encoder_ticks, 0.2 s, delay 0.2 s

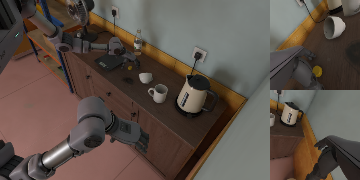R joints 17 31 114 -151 90 -168, 506 -274 291, 0 0 -100, 100 0 0, 96, tips 15 -12 123, 26 105 124, 5 106 125, -16 106 122, -40 102 103. L joints 14 19 65 23 -44 -7, 538 444 15, -1 0 -100, -100 -6 1, 96, tips 15 13 123, 26 -105 124, 5 -107 125, -11 -40 66, -27 -37 59. Torso joints 581. Base. Camera 493 -582 907, 6 67 -74, 100 -4 4
2238,2401,3343,328,3077,137,96,15,-12,123,26,105,124,5,106,125,-16,106,122,-40,102,103,2208,2269,2784,2311,1552,1972,96,15,13,123,26,-105,124,5,-107,125,-11,-40,66,-27,-37,59,581,0,0,2048

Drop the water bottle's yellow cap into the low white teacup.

2238,2401,3343,328,3077,137,96,15,-12,123,26,105,124,5,106,125,-16,106,122,-40,102,103,2193,2293,2894,2329,1464,2017,96,15,12,122,26,-105,125,5,-106,125,-11,-40,66,-27,-38,58,581,0,0,2048
